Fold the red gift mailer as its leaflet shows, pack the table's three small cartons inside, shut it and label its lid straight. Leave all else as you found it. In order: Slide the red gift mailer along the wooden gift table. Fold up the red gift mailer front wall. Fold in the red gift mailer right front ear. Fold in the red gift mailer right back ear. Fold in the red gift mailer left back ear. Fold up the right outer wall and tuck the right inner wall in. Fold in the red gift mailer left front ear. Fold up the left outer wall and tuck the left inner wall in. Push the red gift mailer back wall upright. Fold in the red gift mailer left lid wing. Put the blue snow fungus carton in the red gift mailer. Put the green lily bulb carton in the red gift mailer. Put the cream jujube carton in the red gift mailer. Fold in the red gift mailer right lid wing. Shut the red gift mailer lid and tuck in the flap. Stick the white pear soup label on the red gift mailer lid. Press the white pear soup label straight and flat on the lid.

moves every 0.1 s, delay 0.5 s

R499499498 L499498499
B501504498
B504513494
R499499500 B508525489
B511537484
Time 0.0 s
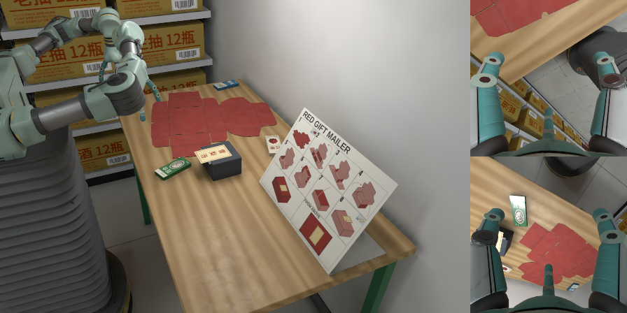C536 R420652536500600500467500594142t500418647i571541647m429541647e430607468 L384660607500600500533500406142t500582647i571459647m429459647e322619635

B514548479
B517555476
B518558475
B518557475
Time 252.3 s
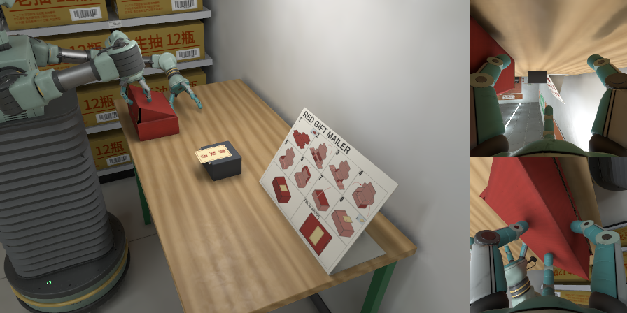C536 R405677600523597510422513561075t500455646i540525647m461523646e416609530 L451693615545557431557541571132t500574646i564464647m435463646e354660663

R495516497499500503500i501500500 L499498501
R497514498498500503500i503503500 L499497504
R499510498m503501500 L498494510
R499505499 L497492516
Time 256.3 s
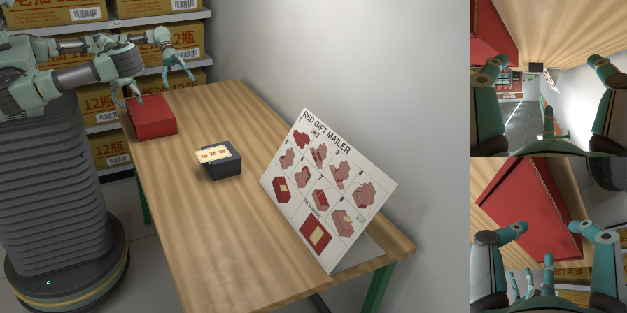C536 R397678595526596510423514562073t500455646i539522646m461523646e415609530 L442673644544557431558541571133t500574646i565462647m435463646e344647679

B493528433
B494524444
B495518458
B497510474
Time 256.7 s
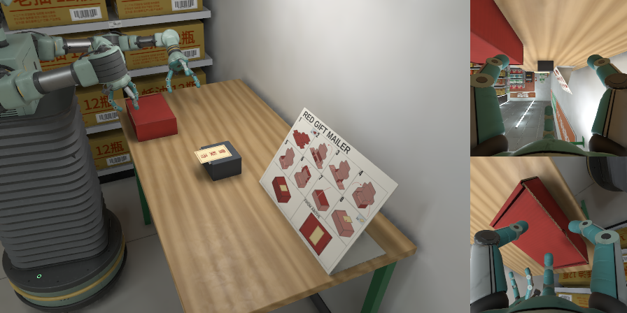C536 R396677588527596506433514573073t500455646i539522646m461523646e404609520 L447673630534557425567541562133t500574646i565462647m435463646e356647678

hold
hold
hold
hold
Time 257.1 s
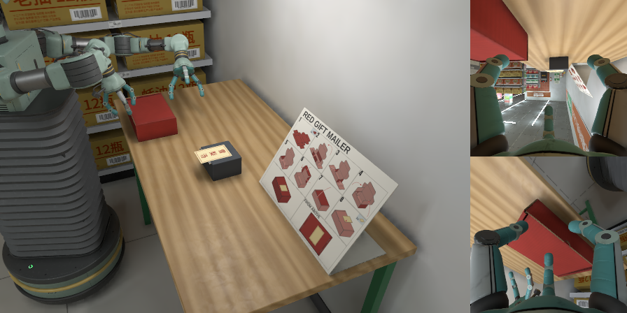C536 R393677578528596501449514585073t500455646i539522646m461523646e389609510 L451673609518557420578541546133t500574646i565462647m435463646e372647674

hold
hold
hold
hold
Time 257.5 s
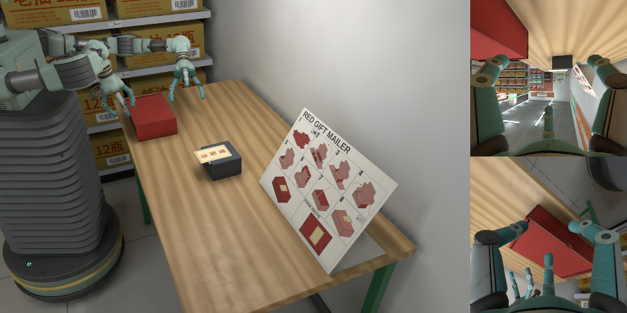C536 R393677576528596500452514586073t500455646i539522646m461523646e385609508 L452673605515557419580541544133t500574646i565462647m435463646e375647673

hold
R508501488499494495500t500502500i498499500m502498500
R518504478498488491500t500506499i493496499m507496499
R527506467497483487500t500503500i496498500m503498500
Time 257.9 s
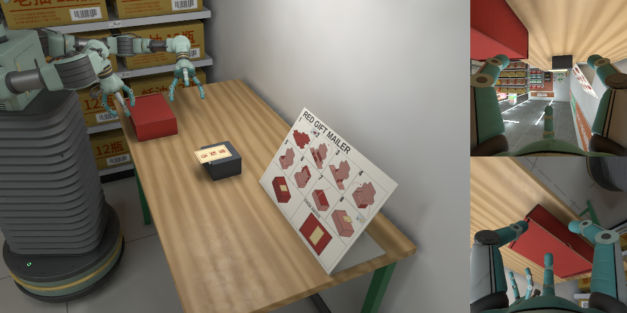C536 R392677577528596500452514586073t500455646i539522646m461523646e385609508 L452673605515557419580541544133t500574646i565462647m435463646e375647673

R531507462497481486500t500509499i489494498m511494498
R533507458496481485500t500501500i498499500m502499500
R534508457496481485500t500506499i493496499m507496499
R535508455496481484500t500499501i503502501m497502501
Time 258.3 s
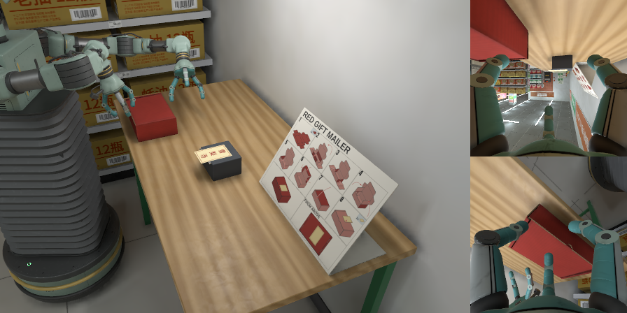C536 R394678575530595500450516585072t500456646i538522646m462522646e385609508 L452673605515557419580541544133t500574646i565462647m435463646e375647673

R536509455496480484500t500499501i502501501m499501501
R536509454496480484500t500499501m497501501e475516448
R536509453496480485500m499500500e472519449
R536509453496481485500t500504499i495497499m505497499e470520451
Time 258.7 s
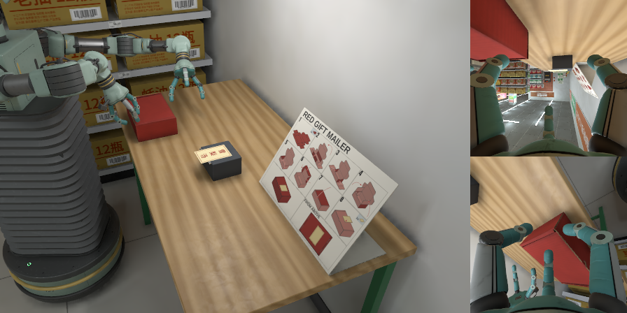C536 R404680564543590504437527573056t500462646i530518645m470518645e381609495 L452673605515557419580541544133t500574646i565462647m435463646e375647673

R536509454497481485500t500503500i498499500m503499500e468522453
R536509455497481484500t500505499i495497499m505497499e469521459
R535509456497480484500t500511497i488493496m512493496e469523463
R535508457496480484500t500501500i499499500m501499500e472520469
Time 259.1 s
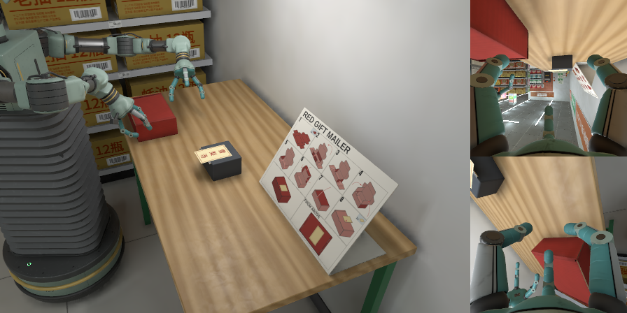C536 R417683550556582512428541556058t500462647i532518646m468518646e375613479 L452673605515557419580541544133t500574646i565462647m435463646e375647673

R534508458496480485500t500506499i493496498m508496498
R533507461496481485500t500498502i504502503m496502503e480520480 Le502499496
R532507464496481485500t500502500i497498500m503498500e484522485
R530507467497480484500t500499501i503501502m497502502e491521491
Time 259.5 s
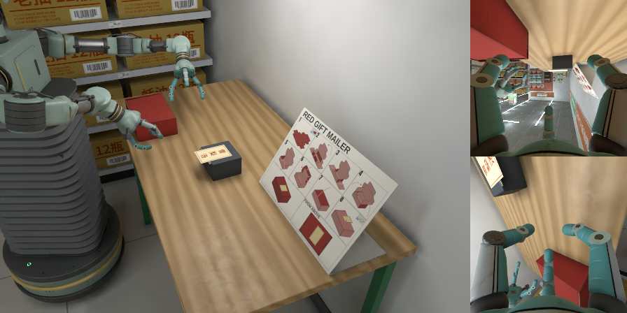C536 R429686536565572522426555539049t500467646i528516646m472516646e365619463 L452673605515557419580541544133t500574646i565462647m435463646e375647673

R529506470497480484500t500503499i496498499m504498499e498510498 Le502500496
R528505473497480484500t500501501i501501501m499501501
R527503477497481484500t500503500i495497499m505497499
R525501482496481484500t500501501i500500501m499500501
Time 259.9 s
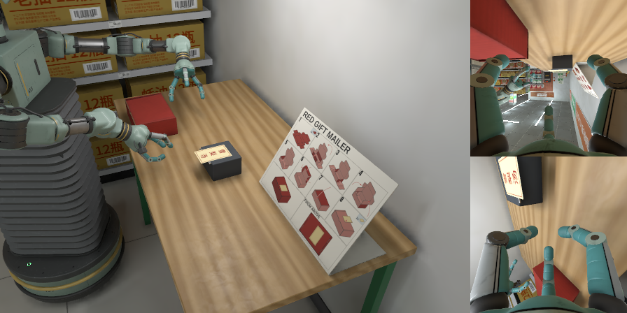C536 R440689523570563534429568520039t500471646i524514645m477513645e357625454 L452673605515557419580541544133t500574646i565462647m435463646e375647673

R522500486496480484500t500504499i495497499m505497499
R519500491496480484500t500511496i487493494m513492494
R516500496497481485500t500502500i498499500m502499500
R510500499498486489500t500506498i493496497m507496497
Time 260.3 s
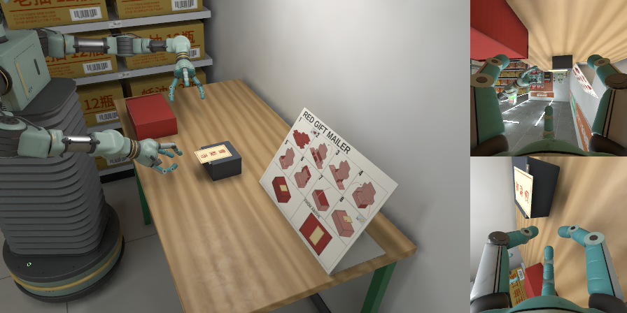C536 R450692514571552548439579503037t500473646i523513646m478513646e354629452 L452673605515557420580541544133t500574646i565462647m435463646e375647673

Rt500495503i507504504m492505504
hold
Rm493504503
hold
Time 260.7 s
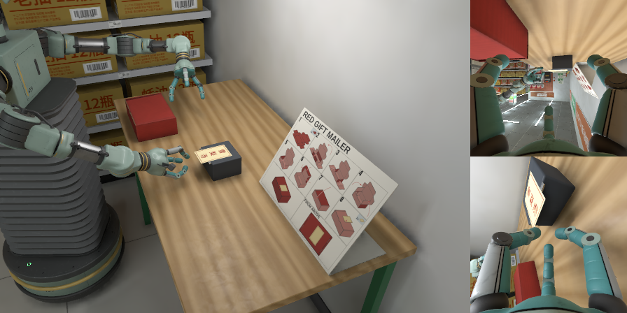C536 R458692509567542561455588489020t500480644i515509643m486508643e360627457 L452673605515557419580541544133t500574646i565462647m435463646e375647673

hold
hold
hold
R498498502
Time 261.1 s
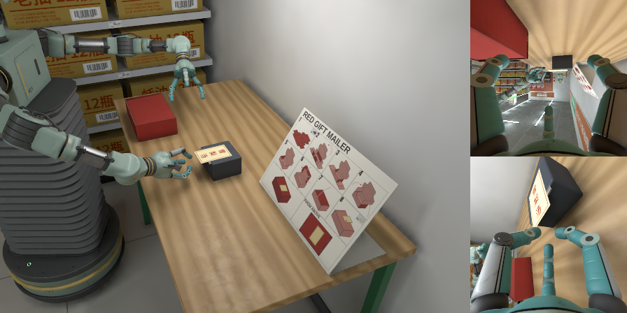C536 R460692509564538567463591484029t500477646i519511646m481511646e363630460 L452673605515557420580541544133t500574646i565462647m435463646e375647673

hold
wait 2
R507497505
R515497509
R521497512
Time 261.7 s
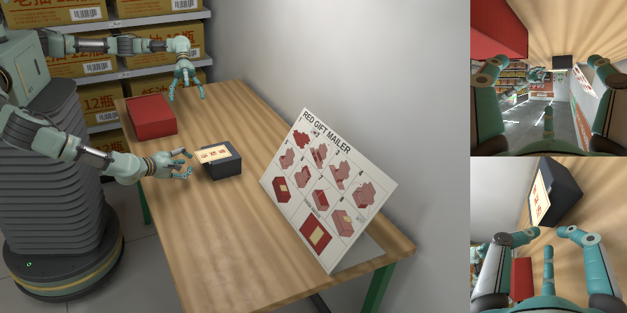C536 R460692510564538567463591484032t500476647i520512647m479512647e363630460 L452673605515557419580541544133t500574646i565462647m435463646e375647673

R521498512
R519498510499501500500
R516498508t500501500i499500500
R513498507t500504498i495497498m505497498
R509498505t500504500i497498500m503498500
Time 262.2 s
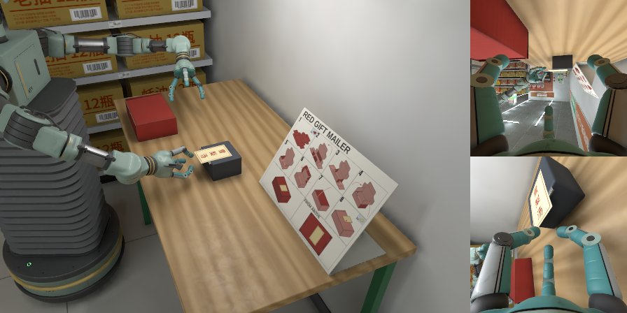C536 R462692511564538567463591484032t500476647i520512647m479512647e365630462 L452673605515557420580541544133t500574646i565462647m435463646e375647673

R506497504t500505500i496498500m504498500
Rt500507501i497498501m506497501
Rt500505500i496498500m503498500
R499497501t500505500i496497500m504498500
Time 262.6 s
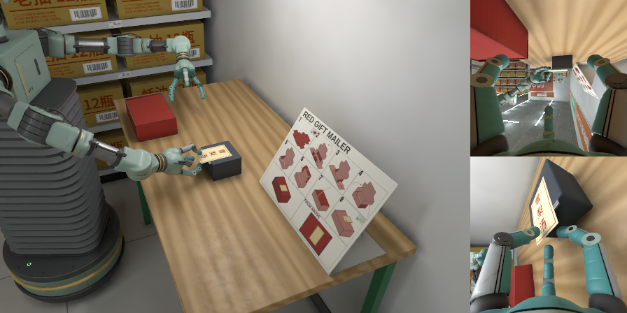C536 R468692514564538566463591484032t500476647i520512647m479512647e370631468 L452673605515557419580541544133t500574646i565462647m435463646e375647673

Rt500505500i496497500m504497500
R499497501t500505500i496497500
R499497501t500500499i495498500m504497500
Rt500499500i495498500m505497500
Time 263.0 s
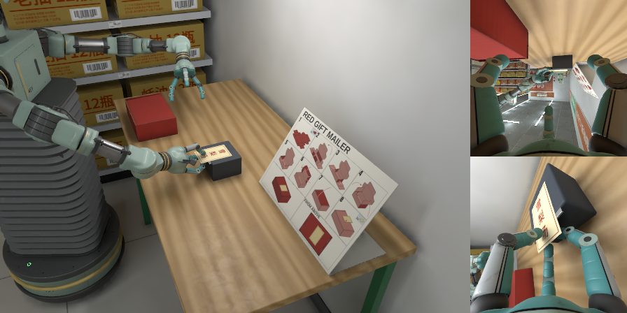C536 R471691515565539566462591483022t500482647i516510647m483510646e372632471 L452673605515557419580541544133t500574646i565462647m435463646e375647673

Ri495498500
Ri495497500m505497500
Ri496497500m505497500
Rt500506497i494496496m506497496
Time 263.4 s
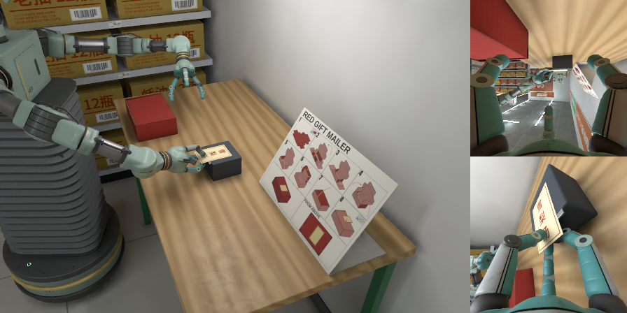C536 R472691515565538566463591483011t500487647i512506647m488507647e372632471 L452673605515557419580541544133t500574646i565462647m435463646e375647673

Rt500511495i489494492m512494492
Rt500514493i484492488m516492488
hold
Rt500512494m516492489
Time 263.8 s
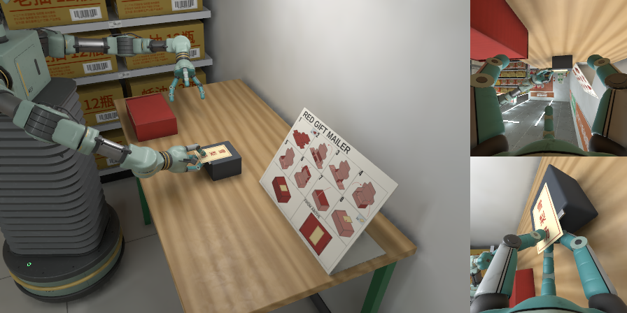C536 R472691515565539566463591483005t500486647i507505647m492505647e372632471 L452673605515557419580541544133t500574646i565462647m435463646e375647673

hold
hold
R498498500
R498495500
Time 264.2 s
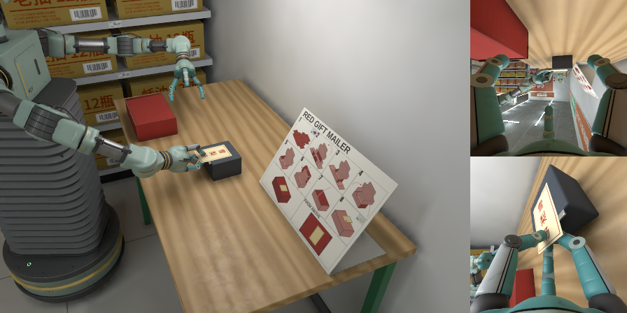C536 R472691516565538566463591483000t500489646i505502646m494503646e372632471 L452673605515557419580541544133t500574646i565462647m435463646e375647673

R498491500
R498487500
R497483500i485492490
R497477500m516491489
R497471499
